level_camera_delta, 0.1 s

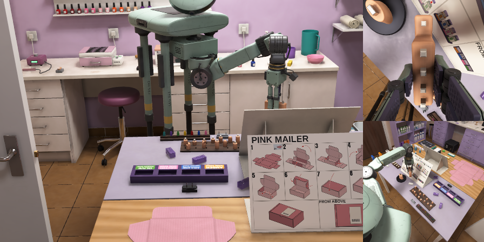R 362 615 1654, 0 100 0, -59 0 -81, 25. Base. Camera 830, -1 38 93, 100 4 0

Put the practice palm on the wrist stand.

R531501499500482500475 B500500500
